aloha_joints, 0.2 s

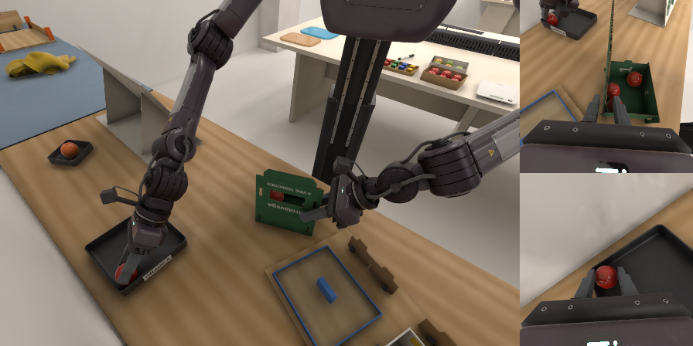R joints 33 33 -46 52 -6 -32 -80, 685 -385 834, 66 -24 -71, -64 -67 -37, 40. L joints 39 29 -67 83 -48 -4 -151, 446 -50 886, 1 -71 -71, -100 -2 0, 24. Torso joints 855. Base. Camera 848 -42 1373, -69 -22 -69, -32 95 2
[0.683, 0.506, -1.171, 1.455, -0.843, -0.070, -2.630, 0.22, 0.570, 0.570, -0.799, 0.911, -0.101, -0.554, -1.389, 0.37, 0.855, 0.000, 0.000, 0.000]

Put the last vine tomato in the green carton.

[0.683, 0.506, -1.171, 1.455, -0.843, -0.070, -2.630, 0.22, 0.570, 0.570, -0.799, 0.911, -0.101, -0.554, -1.389, 0.36, 0.855, 0.000, 0.000, 0.000]
